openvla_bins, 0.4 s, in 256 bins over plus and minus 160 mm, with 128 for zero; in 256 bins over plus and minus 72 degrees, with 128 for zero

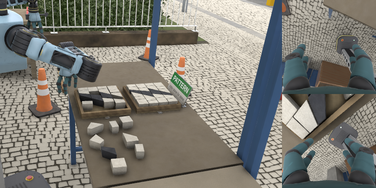R -393 -32 1675, -8 89 45, -34 40 -85, 77, tips 19 -46 131, 19 47 131, -19 47 131, -19 -47 131. L -658 -376 1948, -7 90 43, 62 38 -69, 112, tips 19 66 131, 19 -66 131, -19 -66 131, -19 66 131. Base. Camera 1646, 7 -90 -44

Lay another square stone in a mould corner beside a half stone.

178 161 68 128 143 135 176 128 128 128 128 128 128 128 128 128 128 128 128 128 128 128 128 128 128 255 128 128 128 128 128 128 128 128 128 128 128 128 128 128 128
